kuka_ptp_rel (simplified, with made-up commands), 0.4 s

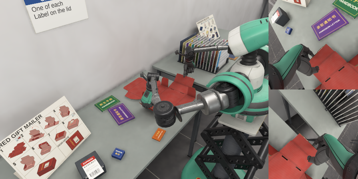R joints 82 53 -82 103 72 -96 127, 489 -218 111, -9 41 -91, 17 -89 -42, 27, tips 15 18 124, 15 76 125, 6 43 74, -10 40 66, -21 40 59. L joints 77 57 -75 105 69 -98 127, 480 243 110, -7 -41 -91, -14 -90 42, 26, tips 15 -19 124, 15 -76 126, 6 -44 75, -10 -40 67, -21 -39 60. Torso joints 251. Base. Camera -134 970 930, 58 -56 -59, -72 -69 -6

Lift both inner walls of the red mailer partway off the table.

R: PTP_REL {A1 -0.60, A2 2.35, A3 0.23, A4 0.03, A5 -0.28, A6 0.97, A7 -2.16}
R: GRIP(26.3)
L: PTP_REL {A1 -0.74, A2 2.47, A3 0.29, A4 0.08, A5 -0.12, A6 1.21, A7 -2.12}
L: GRIP(25.3)
